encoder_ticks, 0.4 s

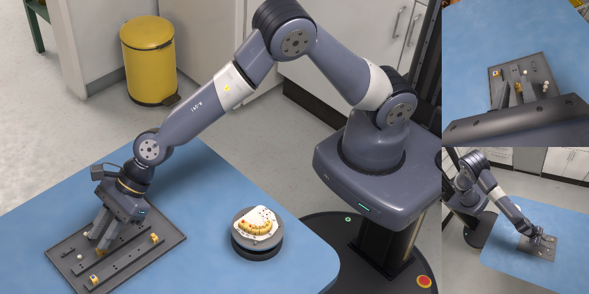R joints 19 52 72 -133 -20 -60, 717 -166 64, 69 2 -72, 3 -100 0, 25. Torso joints 513. Base. Camera 985 540 1061, -45 -54 -72, -77 64 0
2263,2637,2867,530,1821,1366,25,513,0,0,2048

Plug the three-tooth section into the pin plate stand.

2262,2660,2871,585,1838,1308,25,513,0,0,2048
